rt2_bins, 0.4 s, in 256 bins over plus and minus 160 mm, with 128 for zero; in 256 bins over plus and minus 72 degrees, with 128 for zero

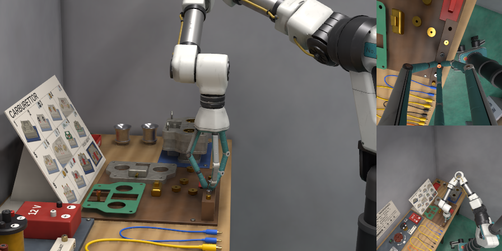R 329 -279 63, 0 0 -100, -67 74 0, 9, tips 0 -11 200, 10 5 200, -9 5 200. Base. Camera 1109 966 644, -48 -83 -28, -87 49 2

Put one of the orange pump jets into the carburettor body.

0 128 128 136 128 128 128 250 128 138 124 117 122 123 140 122 123 128 128 128
